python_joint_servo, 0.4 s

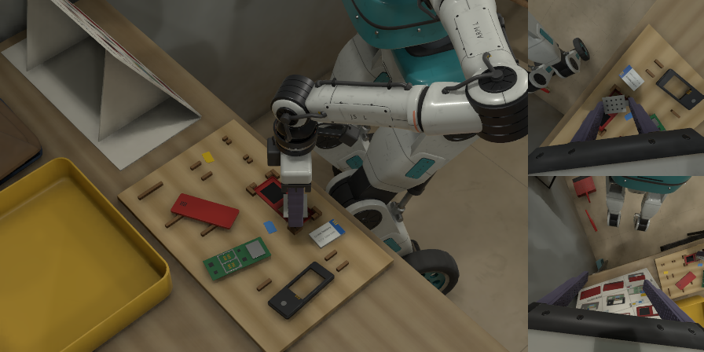R joints 112 19 -78 84 -70 110 -109, 436 -64 1094, 0 0 -100, 0 100 0, 128. L joints -33 101 18 123 89 -72 23, 340 388 822, 0 0 -100, 25 97 0, 58. Torso joints 305. Camera 574 1240 2041, -13 -60 -79, -97 24 -3
right.servo_j([1.949, 0.330, -1.365, 1.471, -1.227, 1.918, -1.902])
right.gripper.move(0.128)
left.servo_j([-0.579, 1.759, 0.317, 2.140, 1.556, -1.259, 0.402])
left.gripper.move(0.058)
torso.move(0.305)

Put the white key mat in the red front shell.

left.servo_j([-0.581, 1.794, 0.306, 2.140, 1.572, -1.237, -0.331])
left.gripper.move(0.054)
